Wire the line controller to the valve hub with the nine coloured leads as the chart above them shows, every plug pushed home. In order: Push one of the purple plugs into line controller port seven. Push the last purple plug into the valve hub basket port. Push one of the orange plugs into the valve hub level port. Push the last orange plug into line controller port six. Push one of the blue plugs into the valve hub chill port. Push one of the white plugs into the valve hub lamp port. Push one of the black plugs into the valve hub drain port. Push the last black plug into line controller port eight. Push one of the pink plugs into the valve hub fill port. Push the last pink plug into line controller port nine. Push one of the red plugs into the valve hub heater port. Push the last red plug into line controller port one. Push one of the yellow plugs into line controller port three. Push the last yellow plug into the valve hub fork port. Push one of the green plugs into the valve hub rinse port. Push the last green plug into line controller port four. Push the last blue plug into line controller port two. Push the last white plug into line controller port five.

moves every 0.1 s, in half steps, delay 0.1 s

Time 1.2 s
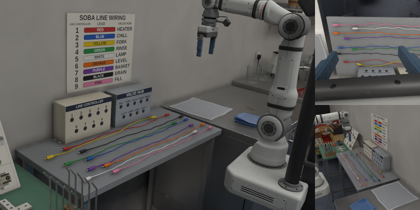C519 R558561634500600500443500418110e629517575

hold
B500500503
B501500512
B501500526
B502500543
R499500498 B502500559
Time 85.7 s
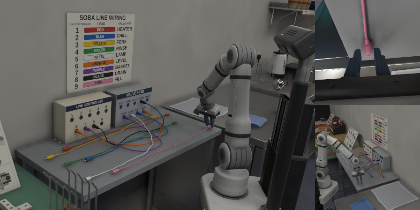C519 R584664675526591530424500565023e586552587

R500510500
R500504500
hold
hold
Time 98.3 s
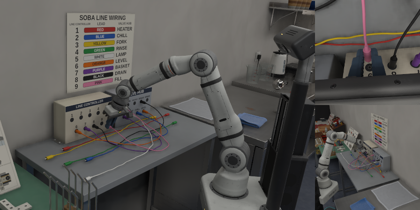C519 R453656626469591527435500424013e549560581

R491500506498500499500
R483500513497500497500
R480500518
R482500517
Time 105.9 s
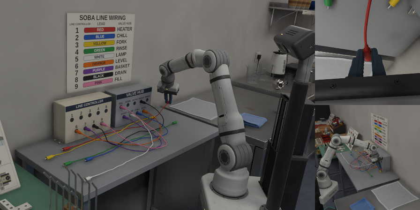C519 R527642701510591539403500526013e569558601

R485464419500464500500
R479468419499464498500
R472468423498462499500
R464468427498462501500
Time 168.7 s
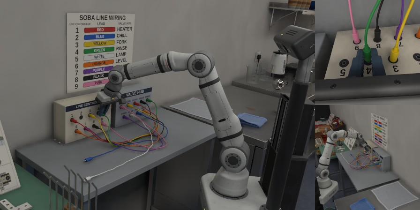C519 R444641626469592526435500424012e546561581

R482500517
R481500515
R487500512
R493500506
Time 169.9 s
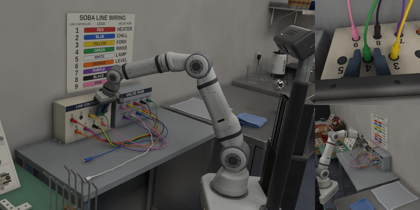C519 R442641627470592526435500424023e545562581

R513464486500498500500
R519448477501490502500
R522442467500478500500
R523444455500468500500
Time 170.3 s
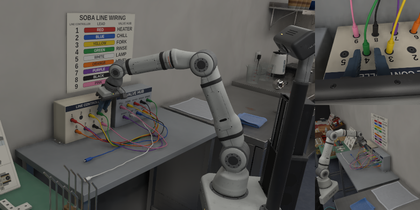C519 R446631622467591524441500419023e552558579

R520452443500464500500
R517468431500462500500
R511482425500462500500
R505496422500462500500
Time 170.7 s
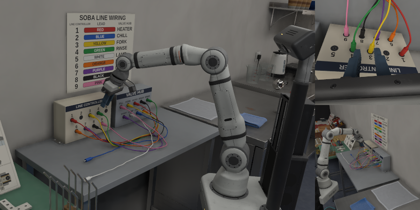C519 R449624609462591514465500406023e560555574

R500504421499460498500
R496510422499460498500
R490510422500462500500
R486510421498462501500
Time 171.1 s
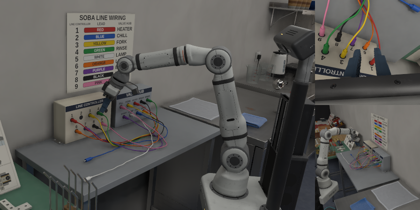C519 R449625592460591504492501400023e562554571

R484510424498460501500
R482514424500460500500
R481518426500462500500
R481528428500462500500
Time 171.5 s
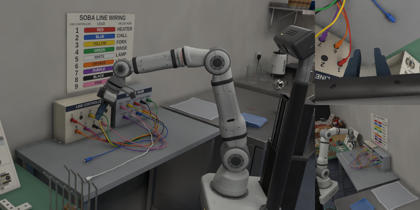C519 R445628576460591492520500402023e559555569

R485540434498462501500
R489552443498460501500
R492560454500460500500
R493568467500462500500
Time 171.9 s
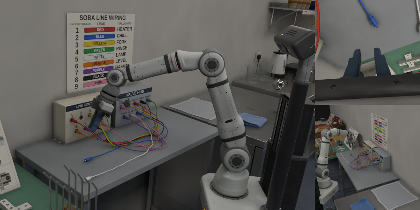C519 R442639564464591481547500412023e552557568

R496574476500462500500
R498574484500462500500
R500570492500462500500
R499556496500466500500
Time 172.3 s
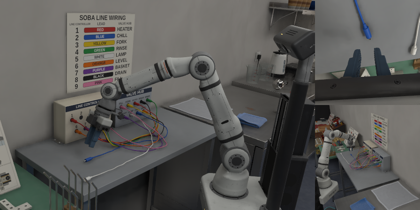C519 R442654560471591472569500428023e544561569

R500542500500472500500
R500520500498484501500
R500506500498494501500
hold
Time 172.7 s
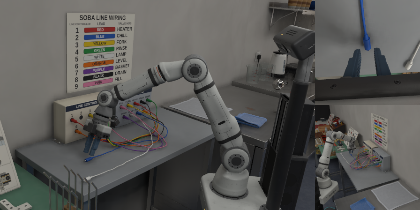C519 R442659560475591468578500438023e540564570

hold
R502512499
R502524499502498499500
R500530500
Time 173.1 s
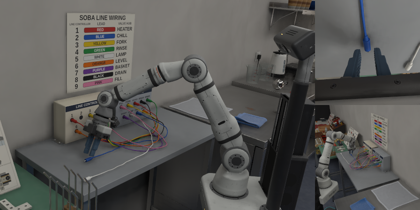C519 R442662560475591468579500438023e539564570

R500526500
R500518500
R500510500
R500506500
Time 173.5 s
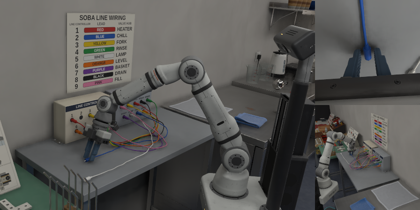C519 R442666560475592468579500439023e537566571

R502502499
hold
R500498500500500500477
hold
R500500500
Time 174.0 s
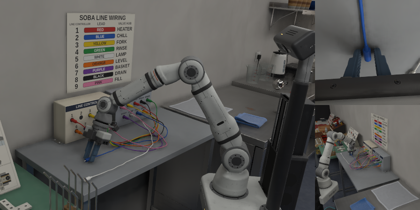C519 R442666560475592468579500439023e537566571

hold
hold
hold
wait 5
R501502502
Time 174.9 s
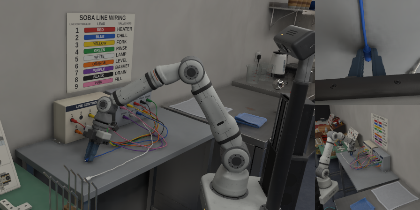C519 R442666560475591468579500439013e537566571

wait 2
R500484500500512500500
R501466502500522500500
R503446503501532502500
R503438505500536500500
